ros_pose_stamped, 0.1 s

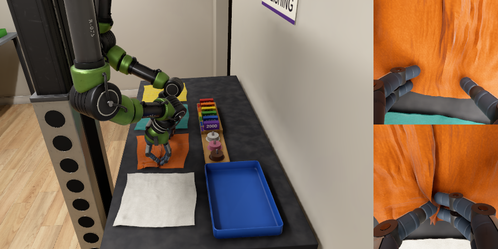R 181 -9 15, 1 0 -100, 100 1 1, 0, tips 0 -6 142, 12 6 144, -12 7 144. L 182 175 17, 1 0 -100, -100 -2 -1, 58, tips 0 42 145, 12 -29 147, -12 -38 146. Base. Camera 294 -973 737, 0 86 -50, 100 -3 -5
right_pose: {position: {x: 0.1809, y: -0.0089, z: 0.0153}, orientation: {x: 0.703, y: 0.711, z: 0.004, w: 0.006}}
right_gripper: {position: 0.0000}
right_thumb: {thumb_x: 0.0000, thumb_y: -0.0059, thumb_z: 0.1419}
right_index: {index_x: 0.0115, index_y: 0.0065, index_z: 0.1442}
right_middle: {middle_x: -0.0115, middle_y: 0.0071, middle_z: 0.1444}
left_pose: {position: {x: 0.1822, y: 0.1754, z: 0.0173}, orientation: {x: -0.713, y: 0.701, z: -0.007, w: 0.004}}
left_gripper: {position: 0.0585}
left_thumb: {thumb_x: 0.0000, thumb_y: 0.0418, thumb_z: 0.1453}
left_index: {index_x: 0.0115, index_y: -0.0291, index_z: 0.1472}
left_middle: {middle_x: -0.0115, middle_y: -0.0384, middle_z: 0.1465}
base: {forward: 0.0000, left: 0.0000, turn_left: 0.000}

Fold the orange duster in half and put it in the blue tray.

right_pose: {position: {x: 0.1810, y: -0.0089, z: 0.0146}, orientation: {x: 0.703, y: 0.711, z: 0.004, w: 0.007}}
right_thumb: {thumb_x: 0.0000, thumb_y: 0.0137, thumb_z: 0.1297}
right_index: {index_x: 0.0115, index_y: -0.0099, index_z: 0.1361}
right_middle: {middle_x: -0.0115, middle_y: -0.0106, middle_z: 0.1361}
left_pose: {position: {x: 0.1814, y: 0.1756, z: 0.0145}, orientation: {x: -0.713, y: 0.701, z: -0.006, w: 0.004}}
left_gripper: {position: 0.0397}
left_thumb: {thumb_x: 0.0000, thumb_y: 0.0258, thumb_z: 0.1428}
left_index: {index_x: 0.0115, index_y: -0.0171, index_z: 0.1437}
left_middle: {middle_x: -0.0115, middle_y: -0.0269, middle_z: 0.1445}
